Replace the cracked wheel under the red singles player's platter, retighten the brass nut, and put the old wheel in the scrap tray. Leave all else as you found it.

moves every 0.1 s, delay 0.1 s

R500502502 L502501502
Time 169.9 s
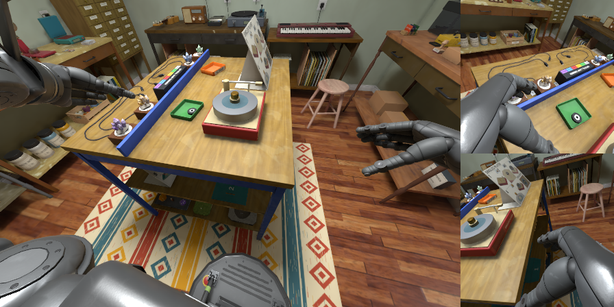C550 R567565302429564531540500592096t515488623i521606624m504606625r487607622l472604602e628581214 L426545339544565563585494447096t515512623i521394624m504394625r487393622l472396602e368529252

R500499501 L502498502
R500493501e502484488 L502492501e499492480
R501484501e501475486 L502484500e497484481
R501477501501500500500e500468485 L502477500501500500500e496478483
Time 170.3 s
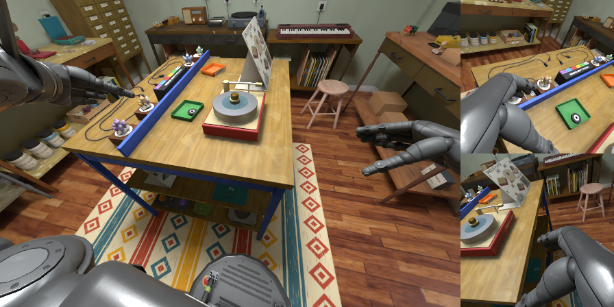C550 R567565303429564531540500592096t515488623i521606624m504606625r487607622l472604602e628582215 L427544339544565563585494447096t515512623i521394624m504394625r487393622l472396602e368531253

R501474501e500467488 L502473501e496478487
R501473501e500467490 L503471503e496477488
R501475502e500469489 L504474504e497478488
R501480503e500471488 L504479504e496479487
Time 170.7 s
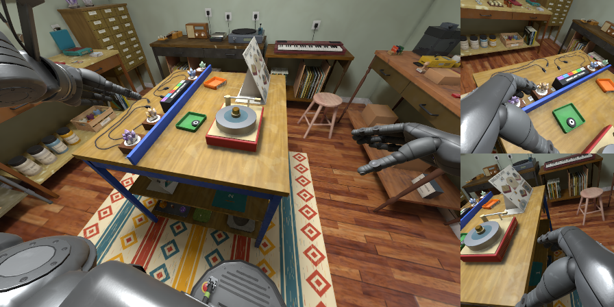C548 R569564308429564531540499592096t515488623i521606624m504606625r487607622l472604602e630582219 L429544345544564563584494447096t515512623i521394624m504394625r487393622l472396602e369533261

R501482503e500472487 L504480503e496480486
R502480502e500472487 L504478502e496480487
R502479502e500472487 L504478503e496479487
R501480502e500471487 L504478503e496478487
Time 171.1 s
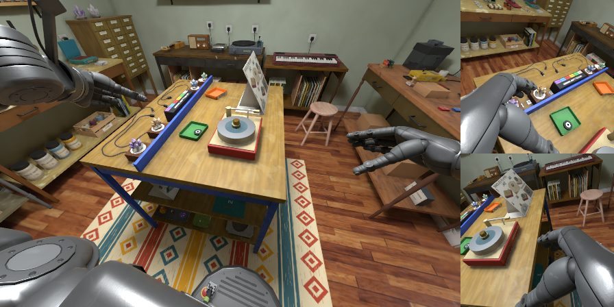C546 R571566313429564531540500592096t515488623i521606624m504606625r487607622l472604602e630582223 L431545349544564563584494447096t515512623i521394624m504394625r487393622l472396602e370536268

R501480502e501470487 L504478504e496478488
R502481502e501471487 L505479504e497478488
R502482503e501472487 L505480504e497478487
R501482503e501473487 L505480504500501501500e497478487
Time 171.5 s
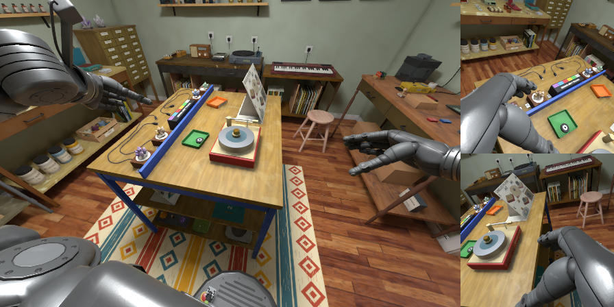C544 R572567316429564531540500592096t515488623i521606624m504606625r487607622l472604602e631583225 L432547353544564563584494447096t515512623i521394624m504394625r487393622l472396602e371540275

R501485502499500500500e501473485 L505482504e496476485
R502490502e502476484 L505487504e496477483
Re503485485 Le497483481
hold
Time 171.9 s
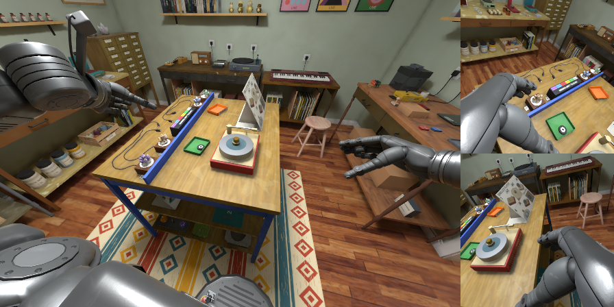C543 R573570319430564530540501592096t515488623i521606624m504606625r487607622l472604602e631583226 L433550356544564562584494446096t515512623i521394624m504394625r487393622l472396602e371544279

hold
hold
R501499502
L505498503
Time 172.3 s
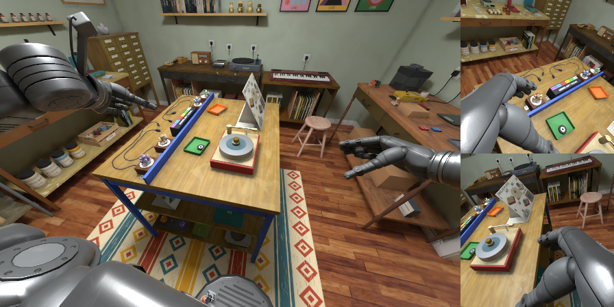C543 R573570319430564531540501592096t515488623i521606624m504606625r487607622l472604602e631582226 L433550356544564563584494446096t515512623i521394624m504394625r487393622l472396602e371544279

L505498503 B505499507
B517499522
B532498541
B544498555
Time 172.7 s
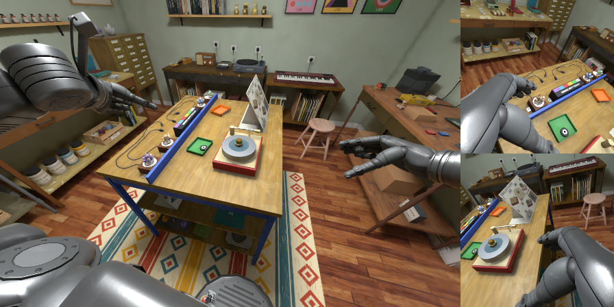C543 R573569320430564531540500592096t515488623i521606624m504606625r487607622l472604602e631583225 L433549357544564563584494446096t515512623i521394624m504394625r487393622l472396602e372544283

B550497562
L508497506 B549497561
B540498550
B526499534
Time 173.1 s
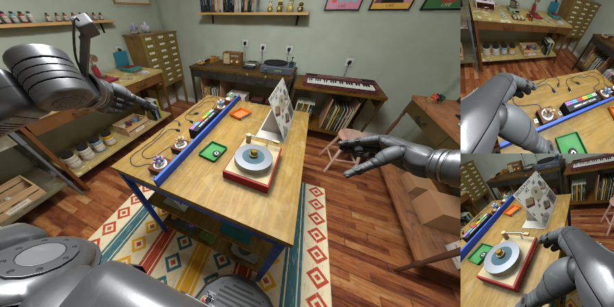C543 R573571319429564530540501592096t515488623i521606624m504606625r487607622l472604602e628583221 L433550356544565562584494446096t515512623i521394624m504394625r487393622l472396602e370544279

B511500515
L499498497500500500500
L501500500
hold
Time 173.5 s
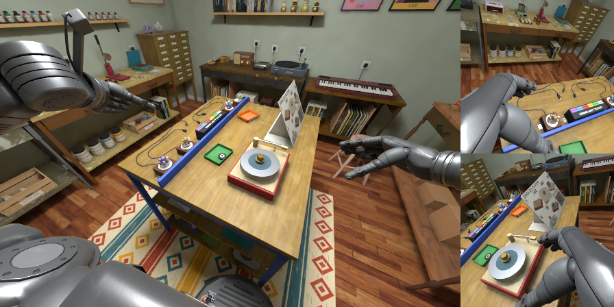C543 R573569318430564531540500592096t515488623i521606624m504606625r487607622l472604602e631582225 L433549355544564563584494446096t515512623i521394624m504394625r487393622l472396602e371543278

L506502508
hold
hold
L505497502
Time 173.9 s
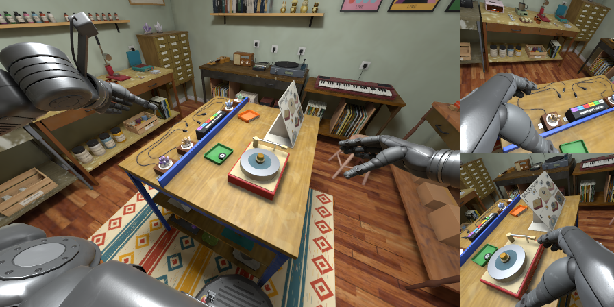C543 R573570319429564530540501592096t515488623i521606624m504606625r487607622l472604602e631582226 L433550356544565562584494446096t515512623i521394624m504394625r487393622l472396602e371544279

hold
hold
R501502502
hold
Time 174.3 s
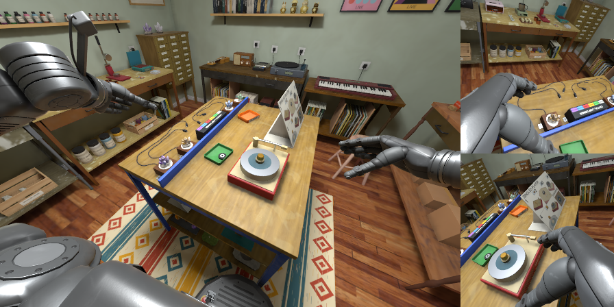C543 R573570319430564531540500592096t515488623i521606624m504606625r487607622l472604602e631582226 L433550356544564562584494446096t515512623i521394624m504394625r487393622l472396602e371544280

Ri501500500r500489501l500498501
Ri502500500m501500500r500458494l502476507
Ri502500500m502500500r502437467l506446496
Rm502500500r503451448l507440468
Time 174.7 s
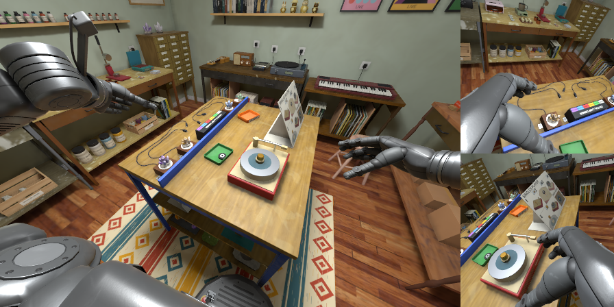C543 R573570319429564531540501592096t515488623i523605624m505606625r487575619l473587608e631582226 L433550356544564562584494446096t515512623i521394624m504394625r487393622l472396602e371544280

Rr502479458l505464455
Rl501490466
Rl500501485
Rr500500498
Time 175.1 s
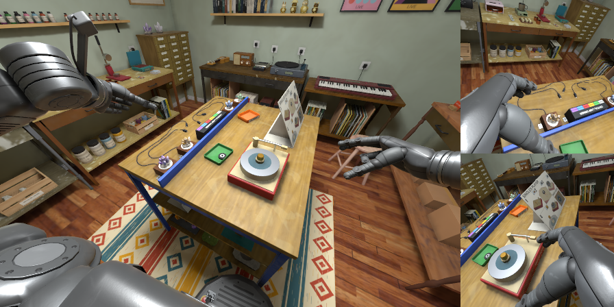C543 R573570319430564531540500592096t515488623i523606624m506606625r490539570l479538564e631582226 L433550356544564562584494446096t515512623i521394624m504394625r487393622l472396602e371544280

Rr500500498l500501497
Rr500500498 Li501500500r500511501l500502501
Rr500500498 Li502500500m501500500r500542494l502524507
Li502500500m502500500r502563467l506554496
Rr500501499l501500500 Lr503549448l507560468
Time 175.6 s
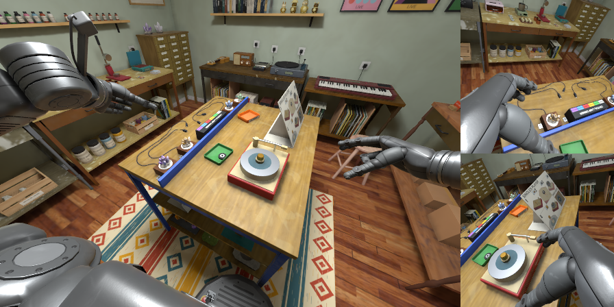C543 R573570319430564531540500592096t515488623i523606624m506606625r490539568l478539560e631582226 L433550356544564562584494446096t515512623i522395624m504394625r487412622l472404606e371544280

Rr500501499 Lr502521458l505536455
Ll501510466
Ll500499485
Lr500500498
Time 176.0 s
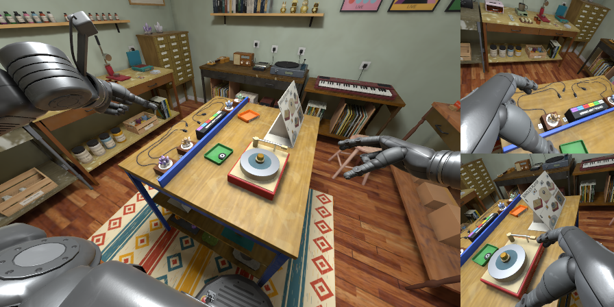C543 R573570319430564531540500592096t515488623i523606624m506606625r490540567l479539560e631582226 L433550356544564562584494446096t515512623i523394624m506394625r490461571l479462566e371544280

R501501502 Lr500500498l500499497
R499500502499499502500 Lr500500498
R495500502499498504500 Lr500500498
R491499502498497507500e503495492
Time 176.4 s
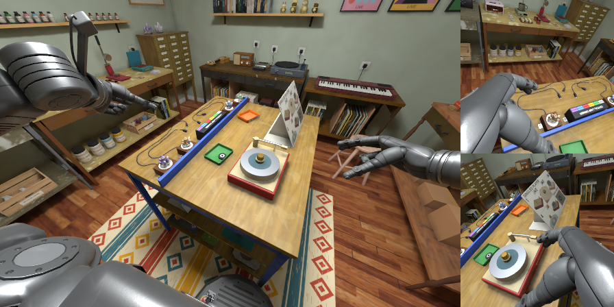C543 R572570319428563530539502592096t515488623i523606624m506606625r490540567l479539560e631583226 L433550356544564562584494446096t515512623i523394624m506394625r490461568l478461560e371544280

R487498502497497510500e503494493 Lr500499499l501500500
R484496502496496513500e502495495 Lr500499499
R481494502495494516500e501498497
R478492501494493520500e501497497
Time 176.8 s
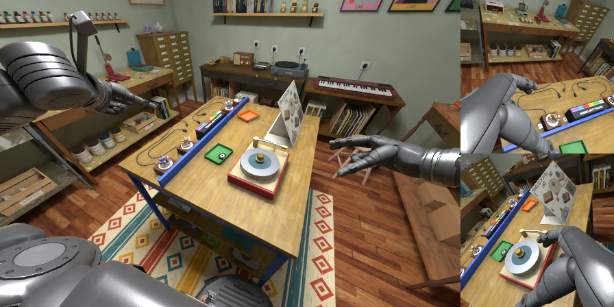C543 R566568319419553523534511594096t515488623i523606624m506606625r490540567l479539560e630583228 L433550356544564562584494446096t515512623i523394624m506394625r490460567l479461560e371544280

R476490501493493522500e501497498
R475486501491493525500e501497500 Le497490480
R474483502489493527500e501497503
R475480502488492529500e500498504
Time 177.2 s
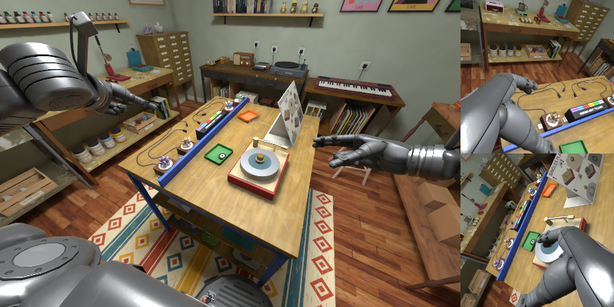C543 R555562318404526510518529594096t515488623i523606624m506606625r490540567l479539560e629584232 L433550356544564562584494446096t515512623i523394624m506394625r490460566l479461560e371544280

R478476504486492531500e500498505
R480473506484492533500e500497506
R483472509481493534500e499497508
R487471512479493535500e498497509
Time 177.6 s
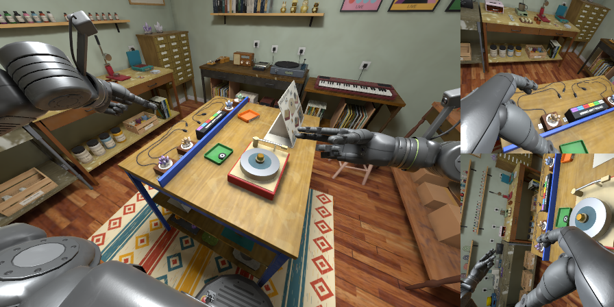C543 R545550318401484498490549586096t515488623i523606624m506606625r490540567l479539560e628584239 L433550356544565562584494446096t515512623i523394624m506394625r490460566l479461560e371544280

R491472516476494536500e498497510
R495473522474494536500e498495511
R498476528471494536500e497494513
R501479536467495537500e496493514
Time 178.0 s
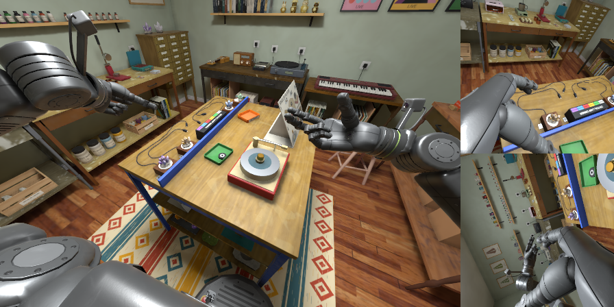C543 R541536325421439503455562565096t515488623i523606624m506606625r490540567l479539560e625584246 L433550356544565562584494446096t515512623i523394624m506394625r490460566l479461560e371544280

R504486543464496538500e495494515
R505492550460497539500e494493517
R504501556456498540500e492493520
R501511560451498541500
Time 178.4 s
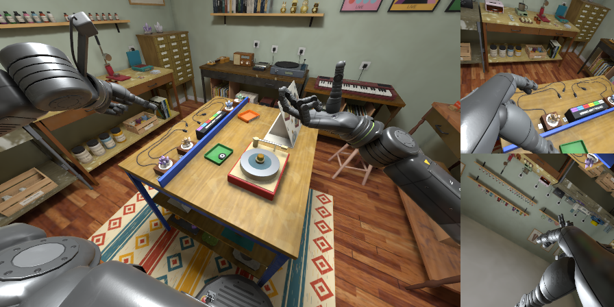C543 R544530344460417539421552531096t515488623i523606624m506606625r490540567l479539560e621583255 L433550356544564562584494446096t515512623i523394624m506394625r490460566l479461560e371544280

R497524561447498540500
R491537557445498539500
R485549552441500539500
R480556543439502539500
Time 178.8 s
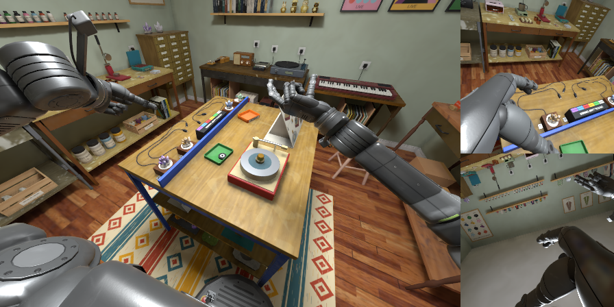C543 R543542369498454589401512504096t515488623i523606624m506606625r490540567l479539560e615580266 L433550356544564562584494446096t515512623i523394624m506394625r490460566l479461560e371544280

R479555533441505538500
R480549521446508536500e477498522
R483541512453510532500e479499518
R485534505458513530500e481497516
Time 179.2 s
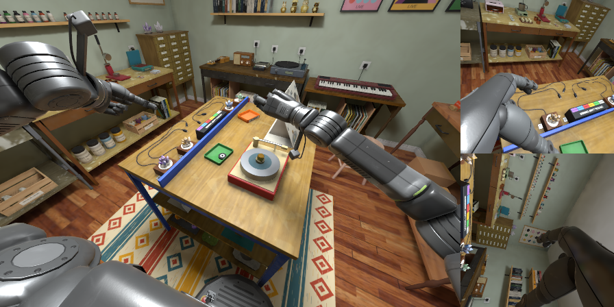C543 R535565380510532594407468520096t515488623i523606624m506606625r490540567l479539560e606576277 L433550356544565562584494446096t515512623i523394624m506394625r490460566l479461560e372544280

R485530500461514527500e482497515
R484526496463516525500e482496514
R485523494466517522500e483494513
R488520492469518519500e485491511
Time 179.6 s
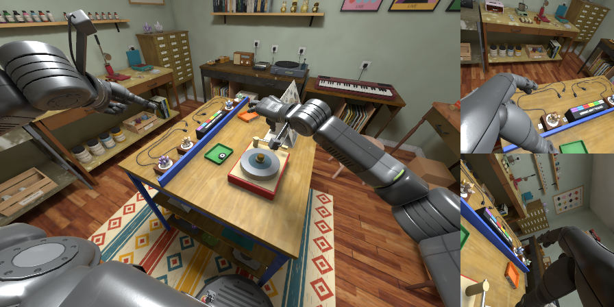C543 R528578378505578563430457558096t515488623i523606624m506606625r490540567l479539560e598575284 L433550356544564562584494446096t515512623i523394624m506394625r490460566l479461560e372544280

R492518490471518515500e488490509
R497514489474518512500e490488508
R501511490477519508500e492487507
R505508491481519505500e494485506
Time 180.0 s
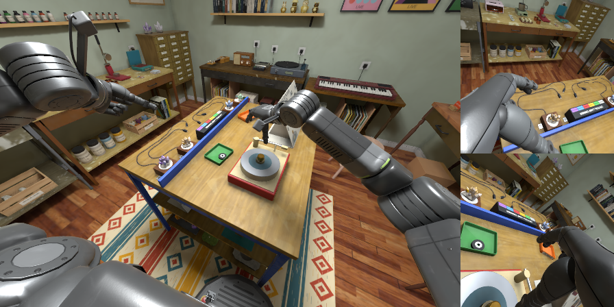C543 R525585372498596529456473586096t515488623i523606624m506606625r490540567l479539560e592572289 L434550356544564562584494446096t515512623i523394624m506394625r490460566l479461560e372544280

R509506493484518503500e497485504
R512504494487517502500e499486503
R513502496489515500500e500486502
R512502497492513499500e500488502
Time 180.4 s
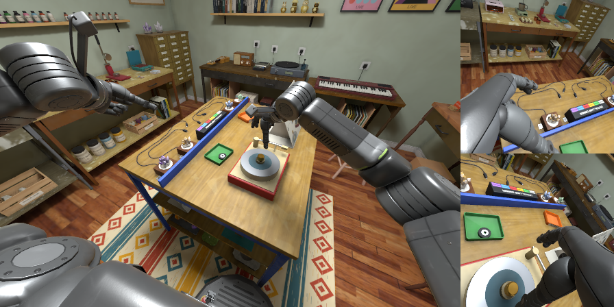C543 R528587368498600508480491598096t515488623i523606624m506606625r490540567l479539560e589567291 L434550356544564562584494446096t515512623i523394624m506394625r490460566l479461560e372544280

R509500498494510499500e501489501
R507501498496507499500
R505500500497504500500
hold
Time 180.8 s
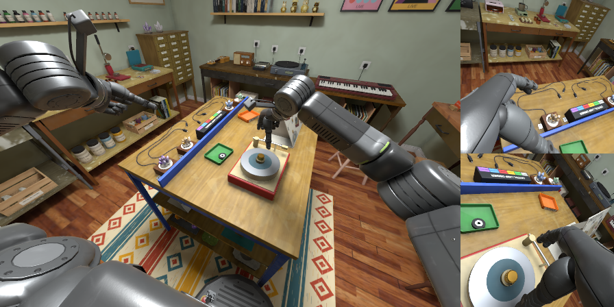C543 R531587366500600501493499600096t515488623i523606624m506606625r490540567l479539560e588564292 L433549356544564562584494446096t515512623i523394624m506394625r490460566l479461560e372544280

hold
hold
R501509503t500505501i500492501m500495500 L506500503500503502500t500495501i500508501m500505500
R501519503500499500500t500510501i500486501m500489500 L508503504501506505500t500490501i500514501m500511500
R501529503t500511501i500486500m500488500 L509505504502510508500t500489501i501514500m500512500
